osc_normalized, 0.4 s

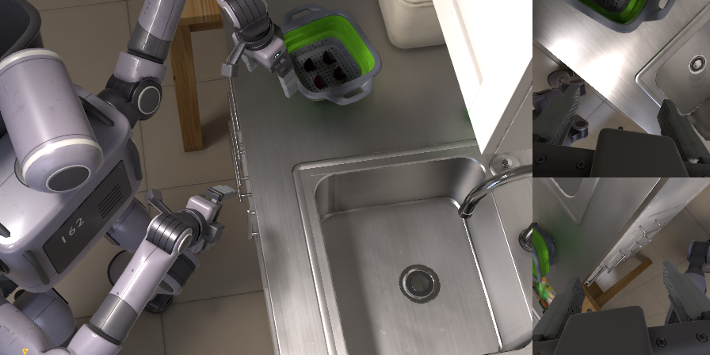R 346 147 1022, -1 63 -78, 10 -77 -63, 94. L 283 407 1134, 22 11 -97, 97 -16 20, 94. Camera 786 -345 2480, -25 37 -89, 81 58 1

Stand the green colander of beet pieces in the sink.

[-0.010, 0.035, 0.005, 0.065, 0.007, -0.002, -1.00, 0.000, 0.000, 0.000, 0.000, 0.000, 0.000, -1.00]
